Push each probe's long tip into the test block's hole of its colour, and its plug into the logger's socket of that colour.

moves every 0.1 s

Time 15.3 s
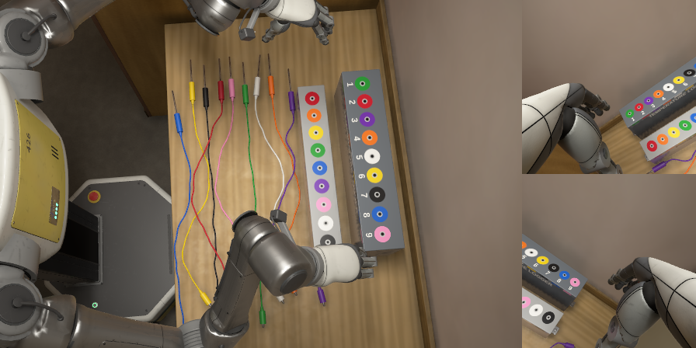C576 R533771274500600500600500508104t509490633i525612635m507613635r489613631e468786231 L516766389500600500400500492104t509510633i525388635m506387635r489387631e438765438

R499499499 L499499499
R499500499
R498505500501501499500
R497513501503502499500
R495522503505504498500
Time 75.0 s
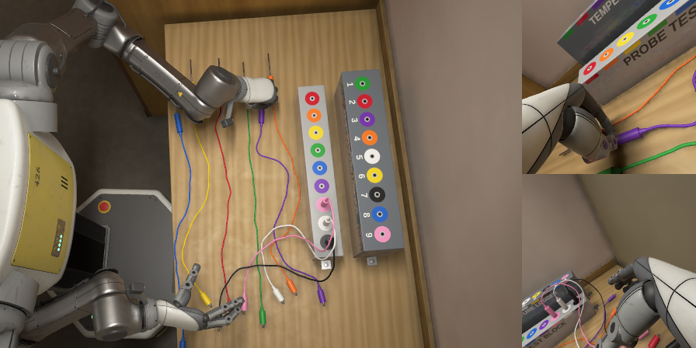C576 R474812265556551566576500435104t509490633i525612635m507613635r489613631e346815228 L499857387500599511402502478000t518454630i518441632m507453576r489456568e397800419

L500496490519506503500i498488504m500501504
L500497491519506502500m500500502
L499497492519506502500m500500501e519504493
L499497492518505502500e519503493
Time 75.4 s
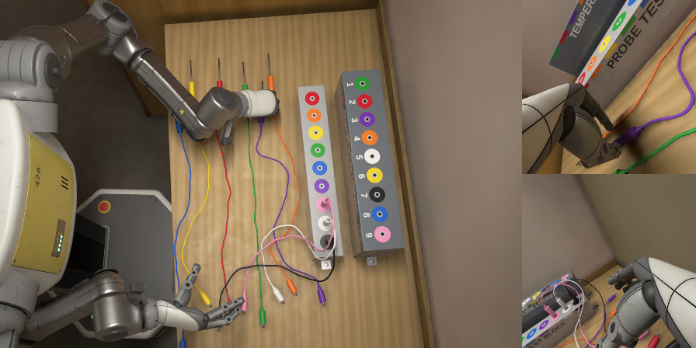C576 R474812265556551566576500435104t509490633i525612635m507613635r489613631e346816228 L499856385499593537401504487011t515469634i517430635m507453579r489457572e404802416

L499498492518505503500
L499499491519506503500
L499499491519506503500
L500498489517505502500
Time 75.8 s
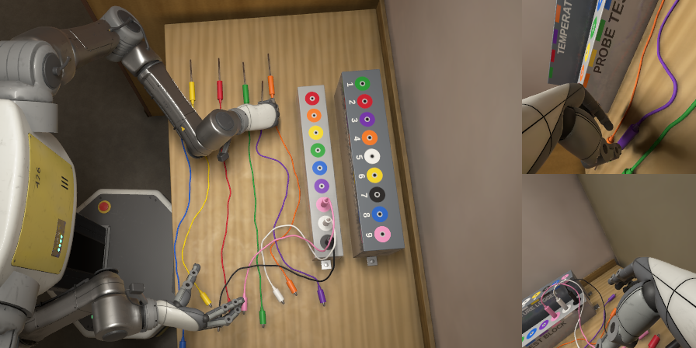C576 R474812265556551566576500435104t509490633i525612635m507613635r489613631e346816228 L499855382499580560400502496012t515469634i517430635m507453580r489457572e411804412

L500498486515504502500
L500498487510503501500
L499498492505502501500
hold
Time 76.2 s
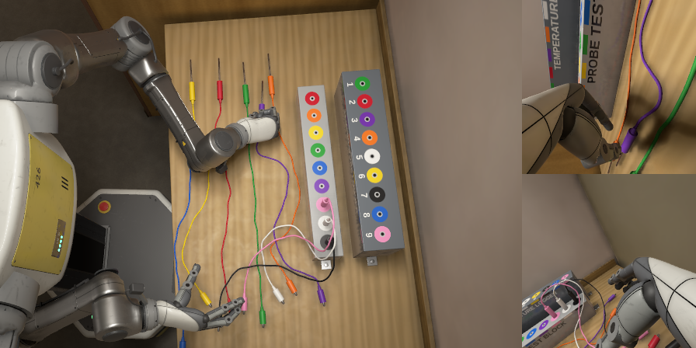C576 R474812265556551566576500435104t509490633i525612635m507613635r489613631e346816228 L499854379501570572400500501012t515469634i517430635m507453580r489457572e416806407

L499499500500500500500
hold
L499503500
L498510501500501500500
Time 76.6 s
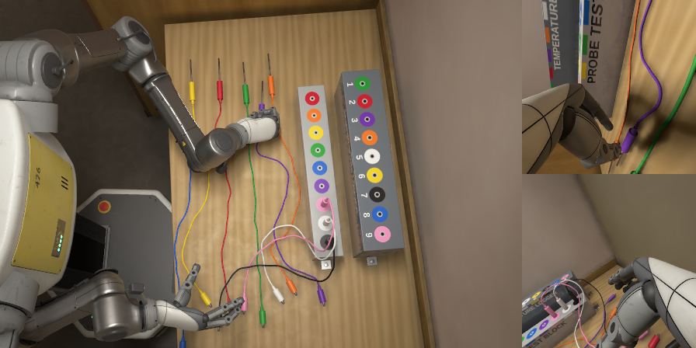C576 R474812265556551566576500435104t509490633i525612635m507613635r489613631e346816228 L499854379501570572400500501012t515469634i517430635m507453580r489457572e416806407

L497515502500502500500
L497516502500502500500
L498514500e500500500
L499510499
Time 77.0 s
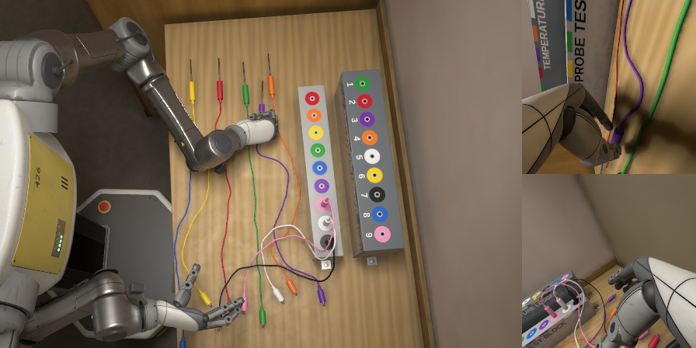C576 R474812265556551566576500435104t509490633i525612635m507613635r489613631e346816228 L498861379502569572400500503012t515469634i517430635m507453580r489457572e414807407

L500505499
hold
L499501500i500499500
hold
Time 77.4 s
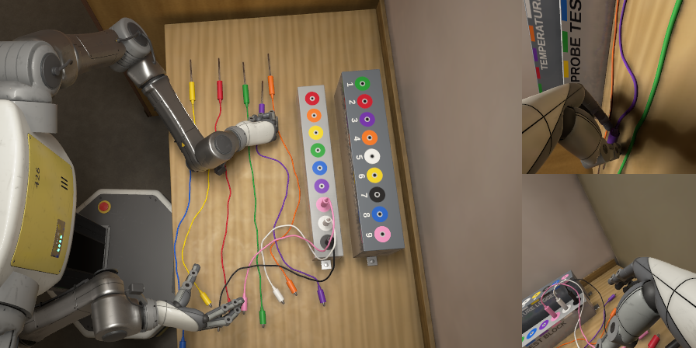C576 R474812265556551566576500435104t509490633i525612635m507613635r489613631e346816228 L499862379502569572400500503012t515469634i516430635m507453580r489457572e415807407

hold
Lt500497500i500503500
Lt501495500
Li501504500
Lt501495500i501505500
Lt501494500i501506500
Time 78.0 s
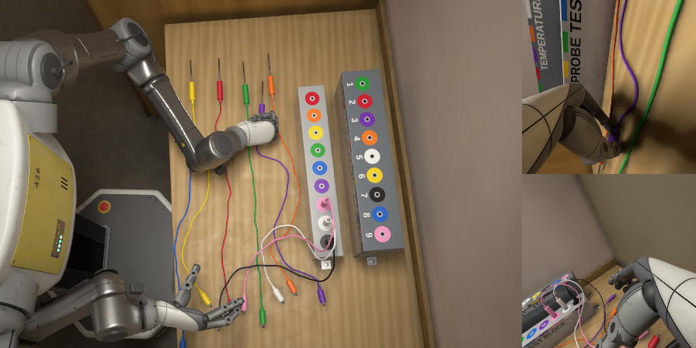C576 R474812265556551566576500435104t509490633i525612635m507613635r489613631e346816228 L499862379502569572400500503009t516467635i516432636m507453580r489457572e415807407

Lt501494500i501506500
Lt501493499i501508499
Lt501492499i501508499
Lt501492499i501508499
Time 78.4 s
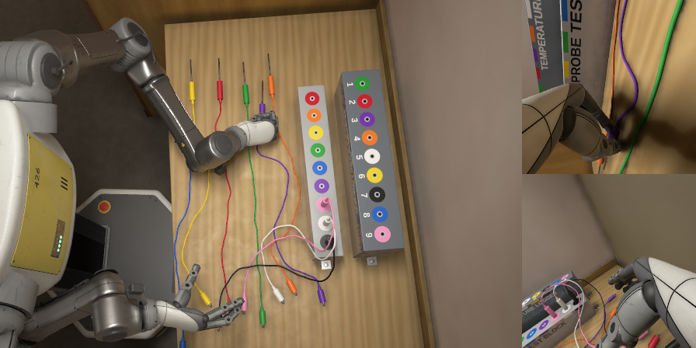C576 R474812265556551566576500435104t509490633i525612635m507613635r489613631e346816228 L499862379502569572400500503004t516464635i517436636m507453580r489457572e415807407

Lt501492498i501508498r500500499
Lt502481493i503518493m500500497r500500497
Lt503472488i505527487
L498500500t504470487i506529486m500500496r500500497
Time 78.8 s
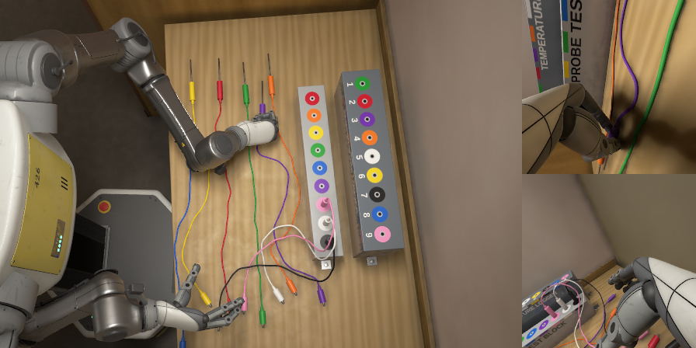C576 R474812265556551566576500435104t509490633i525612635m507613635r489613631e346816228 L499862379503569572400500503001t516462634i517437636m507453578r489457569e415807407

L498496500t503470488i506530486m500500497r500500497
L498490500t503471488m500500497r500500497
L499484500t503474490i505527488m500500497r500500497
L501477497498499499500t501482494i503519493m500500497r500500497
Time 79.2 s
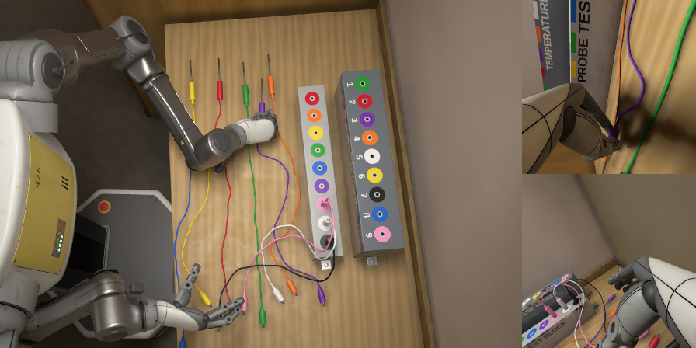C576 R474812265556551566576500435104t509490633i525612635m507613635r489613631e346816228 L499858379502570572400500503001t516462635i517437636m507453574r489457565e415806408

L504470494496498498500t501486496i503515495m500500497r500499497
L507466491492497497500t501486496m500500497r500499497e506497502
L509467489487494495500t501485495m500500497e505498500
L510470486483493494500t502485495m500500497r500499498e504501496
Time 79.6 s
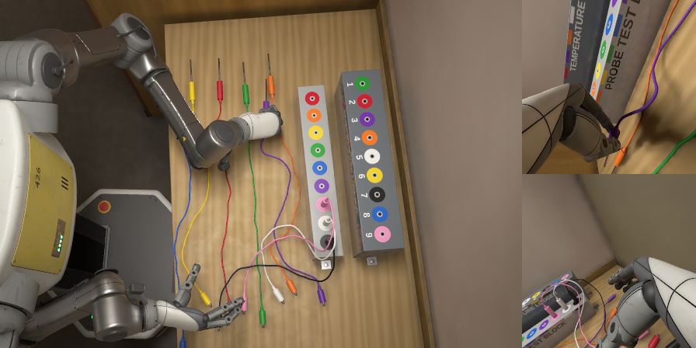C576 R474812265556551566576500435104t509490633i525612635m507613635r489613631e346816228 L501847376503577563400505498002t516463635i518437636m507453571r489456562e416805409

L510471485482492493500t502482494i502518493m500499497e503504493
L511472484483492493500t502484495i502516494r500498499e504505491
L512472484483492493500t502485495
L513474483482493493500t502485495
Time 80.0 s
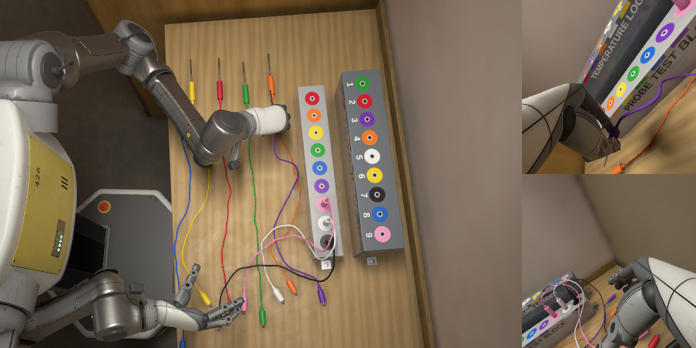C576 R474812265556551566576500435104t509490633i525612635m507613635r489613631e346815228 L506836369505591542402512485002t516463635i518437636m507452568r489454560e418807405

L512475483482493493500t502485495
L512475483483492492500
L513475482483492492500
L513476482482492493500
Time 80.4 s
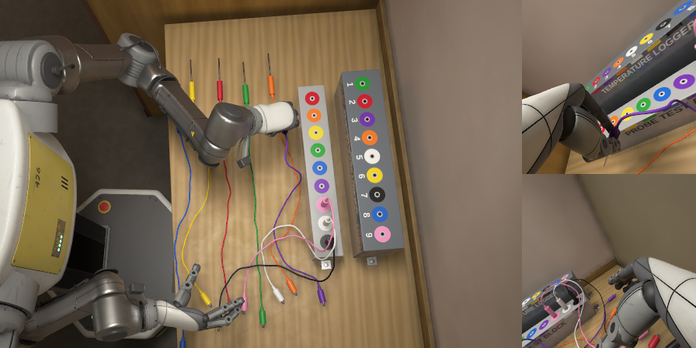C576 R474812265556551566576500435104t509490633i525612635m507613635r489613631e346815228 L513825360512598516406516469002t516463635i519437636m507452568r489454560e420810398

L513476482482493493500e508506484
L513477482483493492500e508506483
L513478482483493492500e508506480
L513479482482492493500e507507478
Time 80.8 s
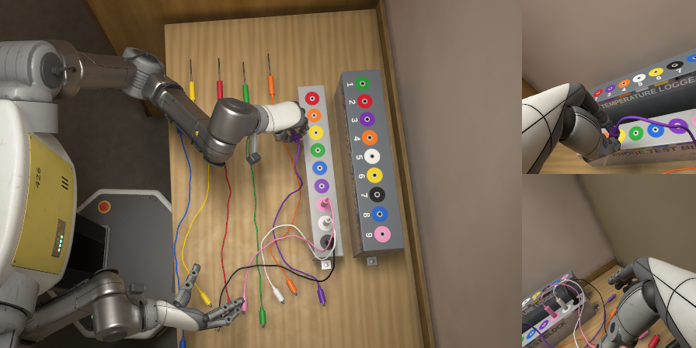C576 R474812265556551566576500435104t509490633i525612635m507613635r489613631e346816228 L519816352521597493412516455002t516463635i519437636m507452568r489454560e423813391

L513479481482492493500
L513480480482493493500i501515495
L513480480483493493500
L514482479482492493500
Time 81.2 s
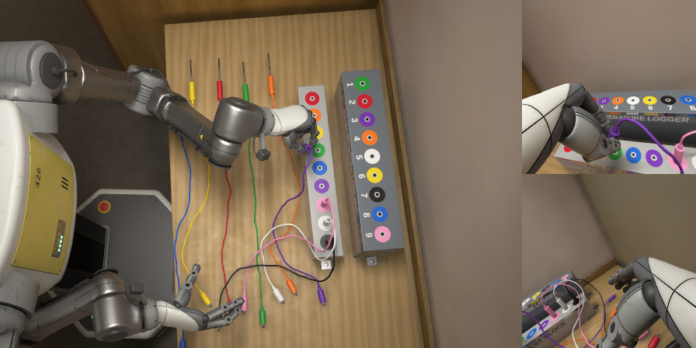C576 R474812265556551566576500435104t509490633i525612635m507613635r489613631e346816228 L526808343532590471419511443002t516463635i517437636m507452568r489454560e425816381

L514483479482492492500
L515485478482492492500t504482494i503518493
L515488477483493493500t503484495i502516494e503503476
L514497478485493494500t503485495i502515494e502501490
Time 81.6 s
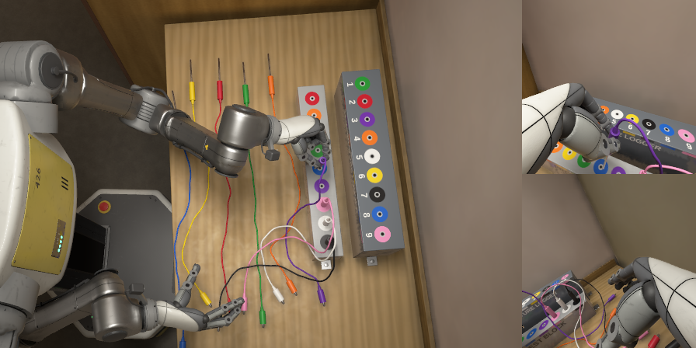C576 R474812264556551566576500435104t509490633i525612635m507613635r489613631e346815228 L533802333544577454426503433002t516463635i517437636m507452568r489454560e427818370

L511509483488495495500i502515495e496502498
L506513490492497496500t503483495i503516494e493504498
Le494503498
Lt503485496i502515495
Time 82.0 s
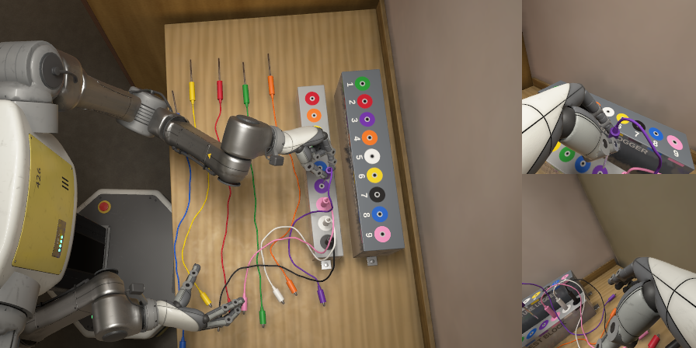C576 R474812265556551566576500435104t509490633i525612635m507613635r489613631e346816228 L536806329549571449429499430002t516463635i517437636m507452568r489454560e425819368

Li502515495
Lt503485495
hold
hold
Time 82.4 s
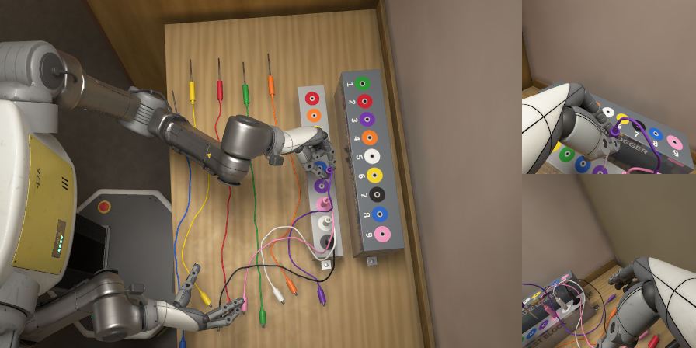C576 R474812265556551566576500435104t509490633i525612635m507613635r489613631e346816228 L536806329549571449429499430002t516462635i517437636m507452568r489454560e425819369

L499500501
hold
hold
hold
L498513499502500499500
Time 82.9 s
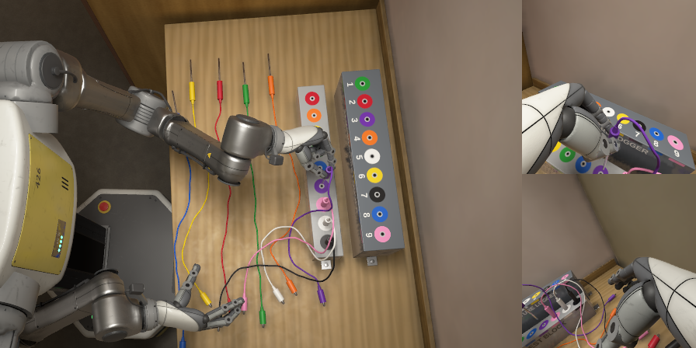C576 R474812265556551566576500435104t509490633i525612635m507613635r489613631e346816228 L536806330549571449429499430002t516463635i517437636m507452568r489454560e425819369

L497525498503500497500
L497524499t503484495i503517494
L498512499t503486495i503516494
L499506500
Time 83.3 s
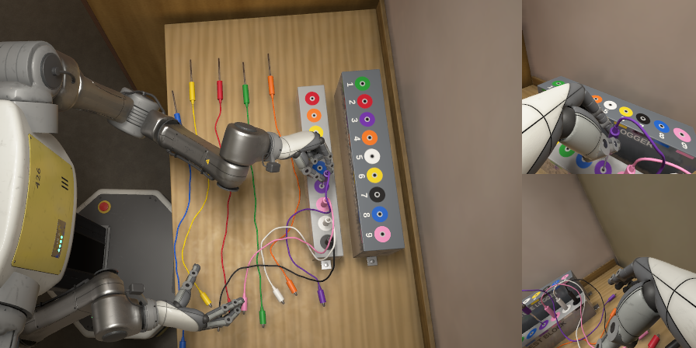C576 R474812265556551566576500435104t509490633i525612635m507613635r489613631e346816228 L535814329551571451429503430002t516462635i517437636m507452568r489454560e420821368

L499505500
L499503500t503485496i502515495
hold
hold
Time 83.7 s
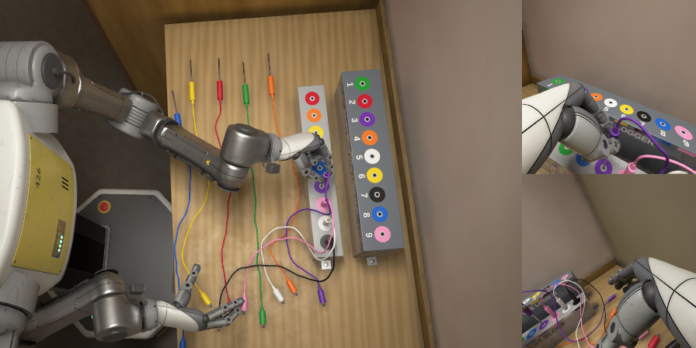C576 R474812265556551566576500435104t509490633i525612635m507613635r489613631e346816228 L535816329551571451429503430003t516463635i517437636m507452568r489454560e419821368

hold
L499504500t503483494i503517493
L499510500t504479493i504521492e497500503
L499513500
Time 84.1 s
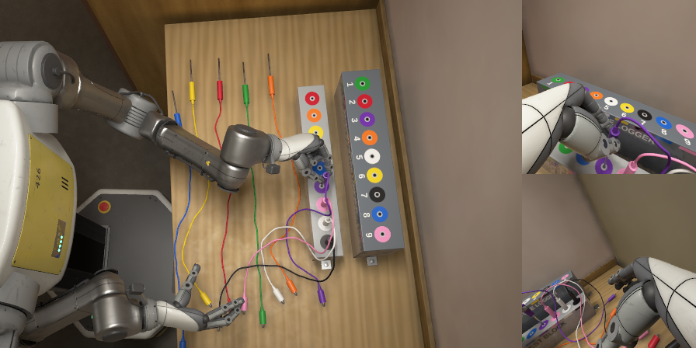C576 R474812264556551566576500435104t509490633i525612635m507613635r489613631e346816228 L535818329551571451429503430002t516463635i518437636m507452568r489454560e418821369

L499513500
L499513500i502522491e496500504
L499513500e498499508
L499513501t504479492i500525489e498500507
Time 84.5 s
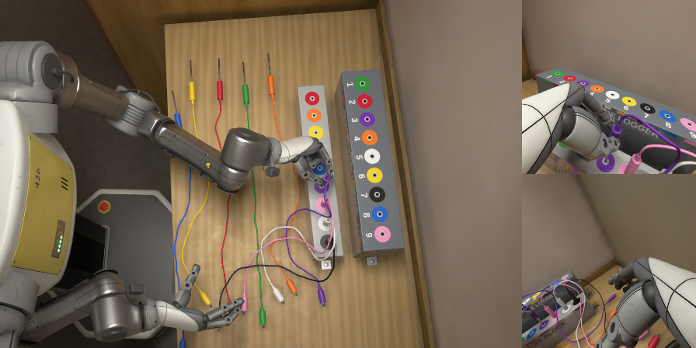C576 R474812264556551566576500435104t509490633i525612635m507613635r489613631e346815228 L535823329551571451429503430001t517461635i525437637m507452568r489454560e416821370

L499514500t505474490i497529486e496501502
L500515499t506470487i499533483
L499517499t507467484i505535481
L499518500t508463481i507538478e497501502
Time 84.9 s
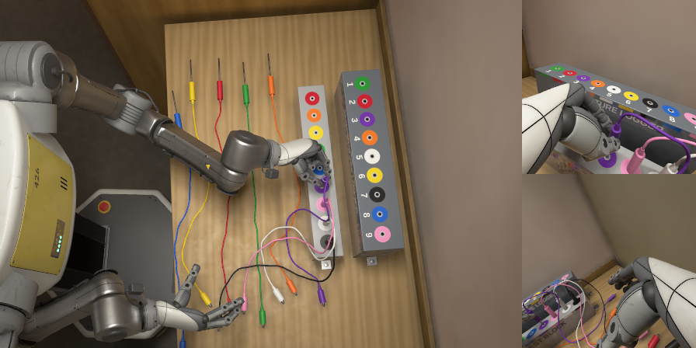C576 R474812264556551566576500435104t509490633i525612635m507613635r489613631e346816228 L535827329552570451429503430001t517461635i519437636m507452568r489454560e415821371

L500517500t508460479i508542475e499499506
L500517500i509541476e499499504
L500516499e498500500
L500512499
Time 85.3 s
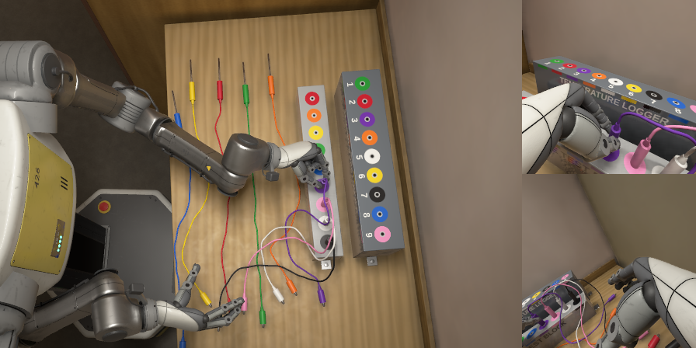C576 R474812265556551566576500435104t509490633i525612635m507613635r489613631e346815228 L535833329552570451429503430001t517461634i517437636m507452568r489454560e414821372

hold
hold
hold
L500503500t504478492i504522491
L499500500t500499500i500500501
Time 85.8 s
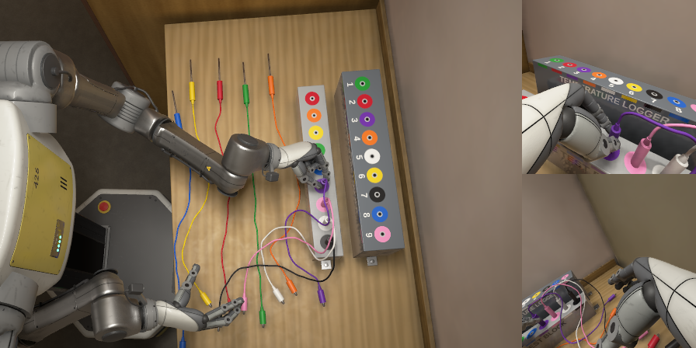C576 R474812265556551566576500435104t509490633i525612635m507613635r489613631e346815228 L535834329552570451429503430001t516462635i517437636m507452568r489454560e414821372

Lt500501500i500499500
hold
Lt500500499i500500499
L498497500t500500499
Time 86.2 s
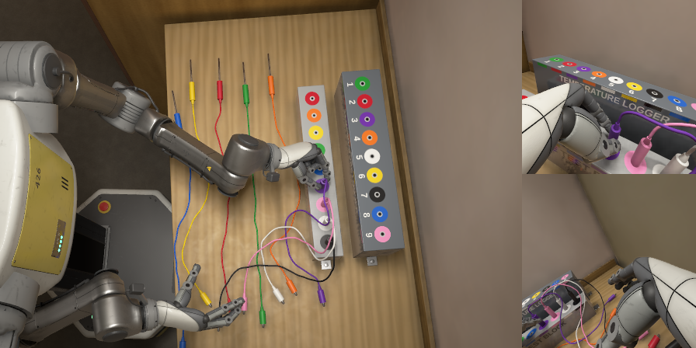C576 R474812265556551566576500435104t509490633i525612635m507613635r489613631e346816228 L535834329551571451429503430005t516464634i517435636m507452568r489454560e414821372

L496492503t499504499i499496499m500500501
L492487506501500500500t499508500i499492499m500500502r500502505
L484483511503501501500t499506500m500501508r500501506
L476482514505502503500i500497500m500501505r500501506e492498519
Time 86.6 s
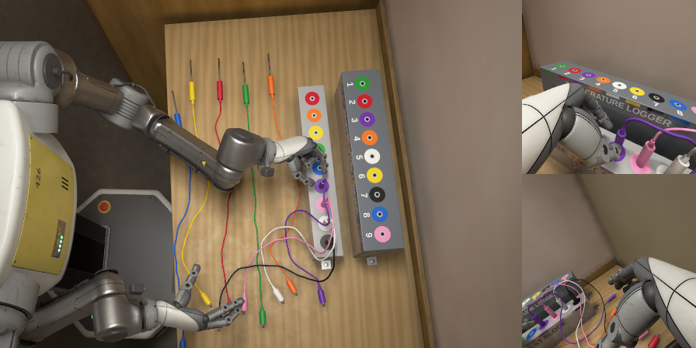C576 R474812264556551566576500436104t509490633i525612635m507613635r489613631e346815228 L531829333550572453428504430015t515470634i516427635m507453573r489455565e412821375

L469486516510503505500m500503505r500501506e491496525
L465491517515505507500t500499500i500502500m500502504
L463495516517506509500r500501503
L462497516518506509500
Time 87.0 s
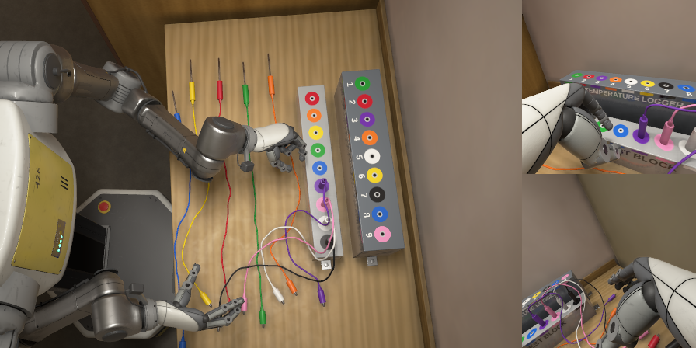C576 R474812265556551566576500436104t509490633i525612635m507613635r489613631e346816228 L517826340540585466423510437012t515470634i516428635m507455577r490456571e408819384

L462500515518506509500m499499502r500500501e492492524
L462501515518506509500
L461503515517506510500
L461504515517507510500m500499501
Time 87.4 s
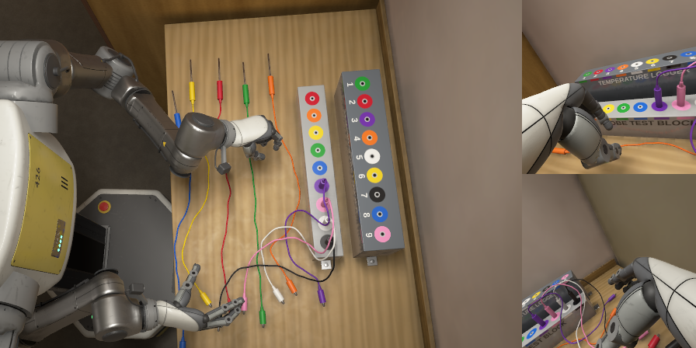C576 R474812265556551566576500436104t509490633i525612635m507613635r489613631e346815228 L501827347527595485417515446012t515470634i516428635m506454579r490456571e404817393

L462504514518507510500m500499501e493492519
L461506514518506510500e493492518
L461507514518506510500m500499501
L461508514518506509500
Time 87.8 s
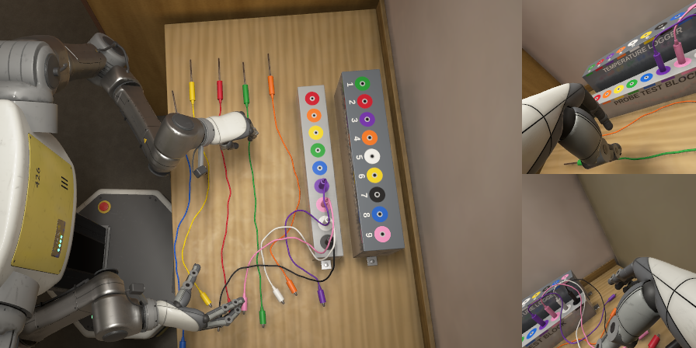C576 R474812265556551566576500436104t509490633i525612635m507613635r489613631e346816228 L485830354514599507411516458013t515470634i516428635m507453579r490456571e400814400

L462508514518506509500
L462509513518506510500e484497506
L462510513518506510500e475502498
L461512513518506510500e466506490
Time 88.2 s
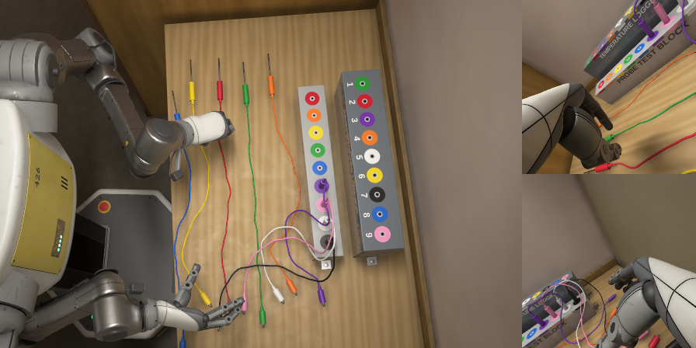C576 R474813265556551566576500435104t509490633i525612635m507613635r489613631e346815228 L469834361503595531406513469013t515470634i516428635m507453580r490456571e392812403

L461513513518506509500e460506488
L462514513518506509500e458503487
L463516512518506509500e457501487
L464519512518506509500e457498487
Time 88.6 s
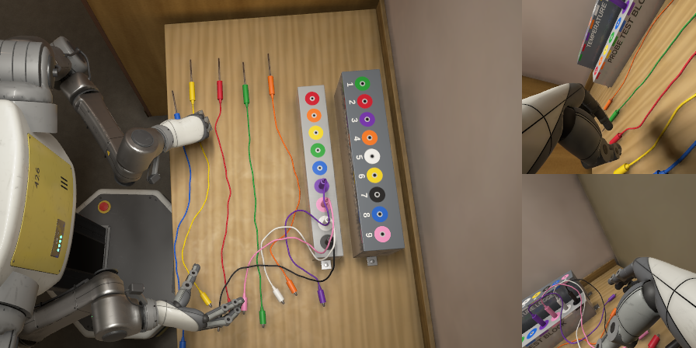C576 R474812265556551566576500436104t509490633i525612635m507613635r489613631e346816228 L454840367495584554402507480013t515470634i516428635m507453580r490456571e375814398

L466522512517505509500e457497486
L470524511516505508500e466494491
L477526507512504506500
L486524504508503504500
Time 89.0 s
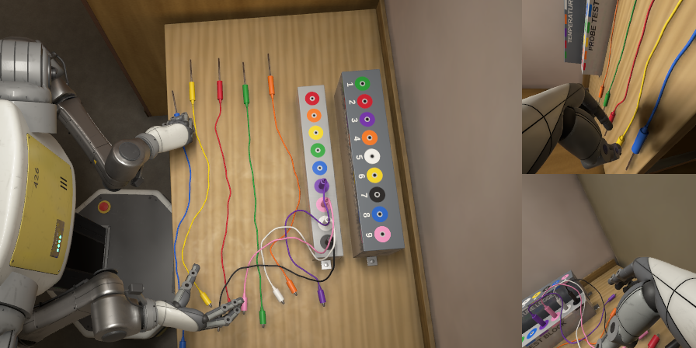C576 R474812265556551566576500436104t509490633i525612635m507613635r489613631e346815228 L443848371492572569401501487013t515470634i516428635m507453580r490456571e361812394

L494515502504501502500
hold
hold
hold
hold
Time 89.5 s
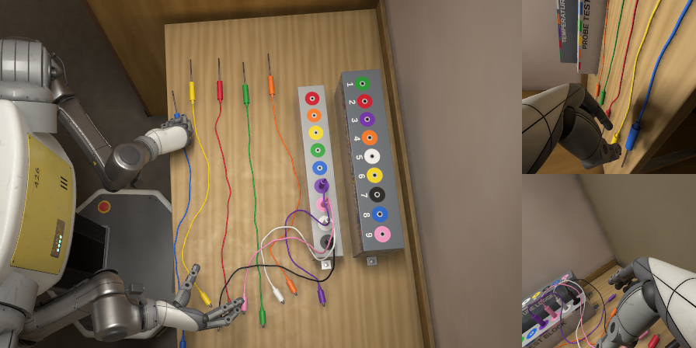C576 R474812265556551566576500435104t509490633i525612635m507613635r489613631e346815228 L441852372491569571401500488013t515470634i516428635m507453580r490456571e361811395

hold
L501500499
hold
hold
hold
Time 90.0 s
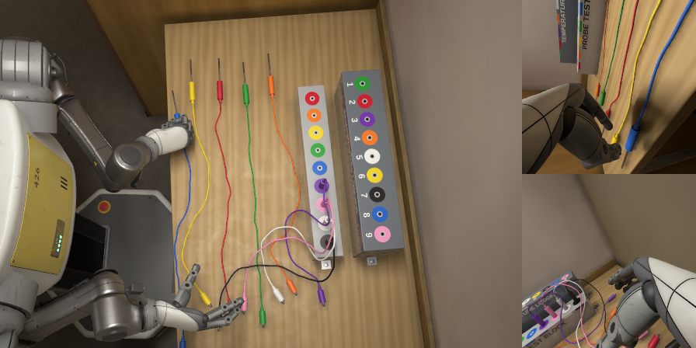C576 R474812265556551566576500435104t509490633i525612635m507613635r489613631e346815228 L442852372491569571401500488013t515470634i516428635m507453580r490456571e361812394

L501510501
L501521503
L501523503
L501518502
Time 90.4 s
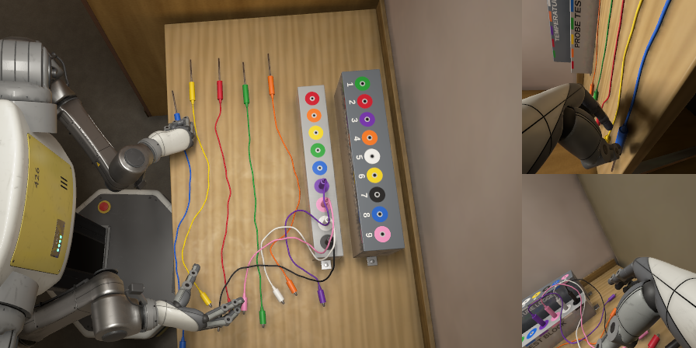C576 R474812265556551566576500435104t509490633i525612635m507613635r489613631e346815228 L442859373491569572401500488013t515470634i516428635m507453580r490456571e361812394

L501513500
L500509500
hold
hold
hold
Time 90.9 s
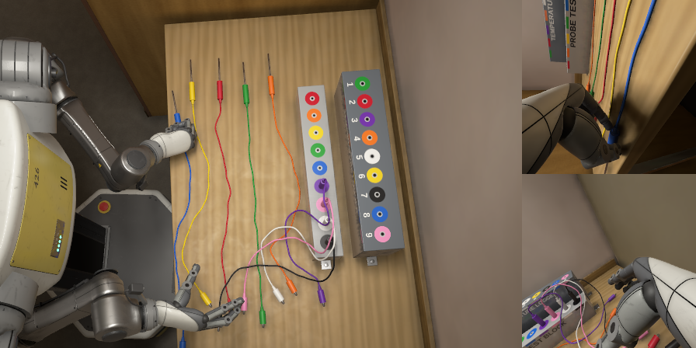C576 R474812265556551566576500435104t509490633i525612635m507613635r489613631e346815228 L443862373491569571401500488013t515470634i516429635m507453580r490456571e361812394

Lt500498500i500503500
Lt501496500i501504500
Li501505500
Lt501496500i501506500
L499501500i501506500
